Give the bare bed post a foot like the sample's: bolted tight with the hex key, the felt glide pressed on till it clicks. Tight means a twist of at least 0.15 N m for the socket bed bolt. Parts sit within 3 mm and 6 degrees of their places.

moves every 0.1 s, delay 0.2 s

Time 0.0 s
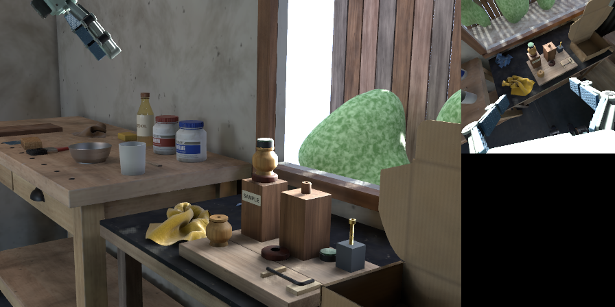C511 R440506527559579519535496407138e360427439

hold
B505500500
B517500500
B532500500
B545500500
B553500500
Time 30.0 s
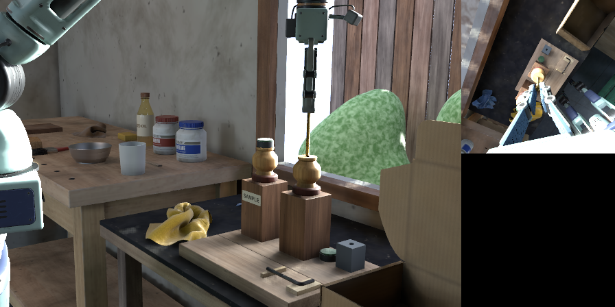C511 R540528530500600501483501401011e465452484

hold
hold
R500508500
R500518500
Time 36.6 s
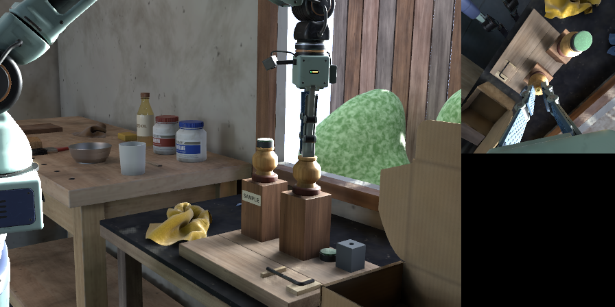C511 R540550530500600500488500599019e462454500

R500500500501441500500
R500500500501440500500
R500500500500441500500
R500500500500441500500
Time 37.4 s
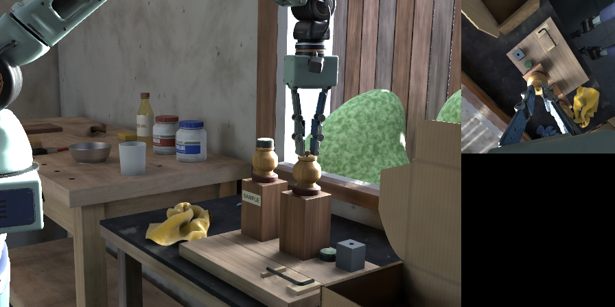C511 R540550530500600500406500466018e466454490

R500500500501441500500
R500500500500440500500
R500500500500449499490
R500500500500490500500
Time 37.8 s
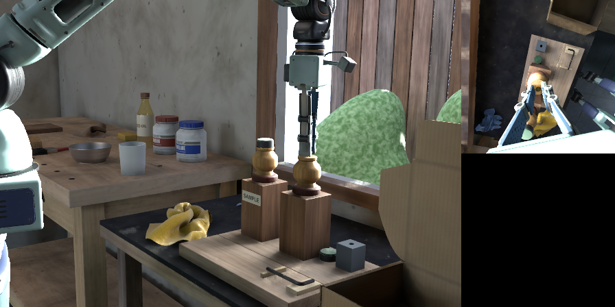C511 R540550530500600500468500405018e469456484

R500500500500535500500
R500500500500556500500
R500500500500559500500
R500500500500559500500
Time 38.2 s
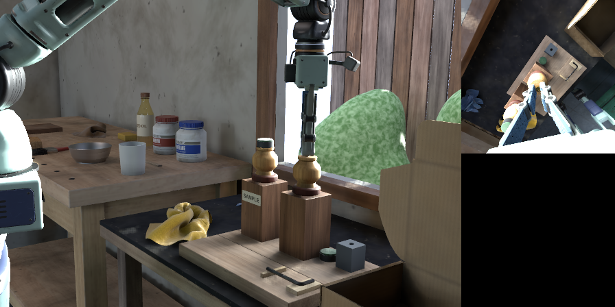C511 R540550530500600500484500401012e469456483

R500500500499560500500
R500500500499559501500
R499500500500559501500
R499500500500559500500
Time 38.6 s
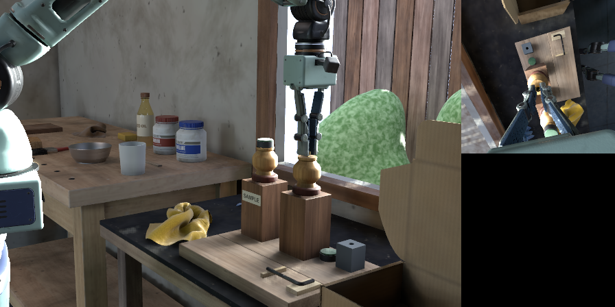C511 R540550530500600500412500452012e467455489

R499500500499559500500
R499501500499560501500
R499501500499560501500
R499501500499559500500
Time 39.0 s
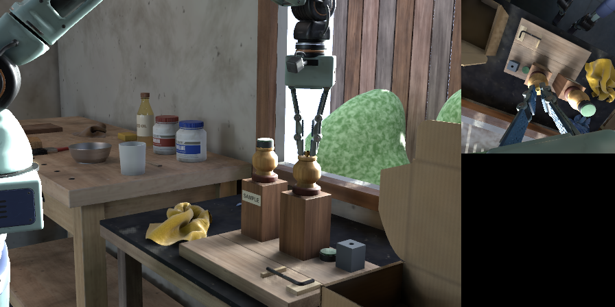C511 R540550530500600500407500537012e464454494

R499501500499559500500
R499501500500560500500
R499501500500560500500
R499501500500560501500
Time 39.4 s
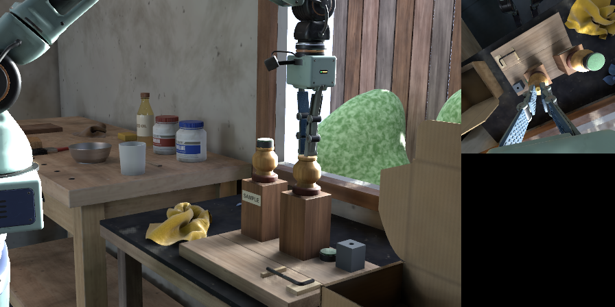C511 R540550530500600500472500596012e462454500

R499501500499559501500
R499501500499559500500
R499501500499558500500
R499501500500559500500
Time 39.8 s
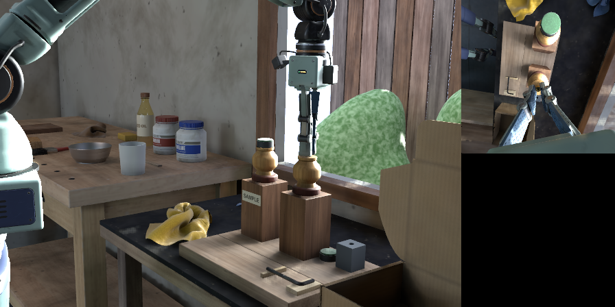C511 R540550530499600501558500581012e460454505

R499501500500560500500
R499501500499559500500
R499501500499559501500
R499501500500559500500
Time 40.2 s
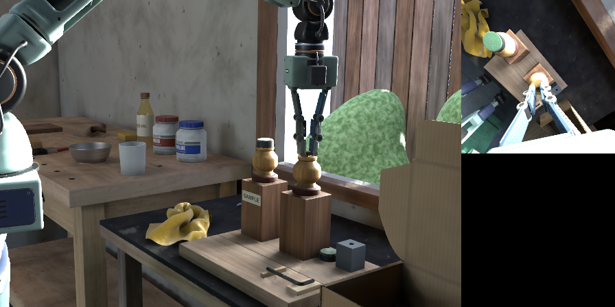C511 R540550530500600501600500505012e458455510

R499501500500556500500
R499501500499535500500
R499501500499512501500
hold
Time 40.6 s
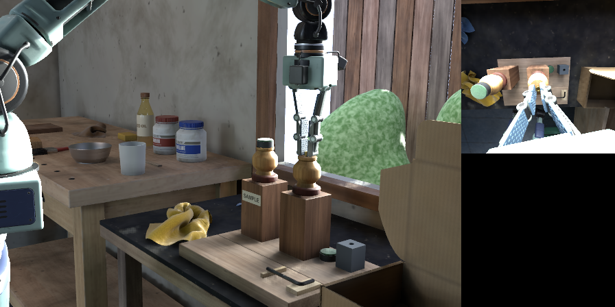C511 R540550530501600501568500427012e456457516

hold
R499501500500475500510
R499501500500450500507
R499501500500440501500
